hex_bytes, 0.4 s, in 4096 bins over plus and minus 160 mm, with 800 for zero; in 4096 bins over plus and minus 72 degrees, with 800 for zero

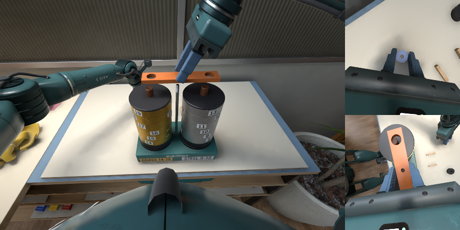R 20 178 301, -43 90 -1, -4 -1 100, 32. L -88 450 548, 37 86 35, 70 -1 -72, 27. Base. Head -2 47. Camera 480, 0 73 68, 100 0 0

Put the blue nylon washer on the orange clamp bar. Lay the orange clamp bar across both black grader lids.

8077A888A7F97FE80DCA5800800800800800800CEB800800800800800
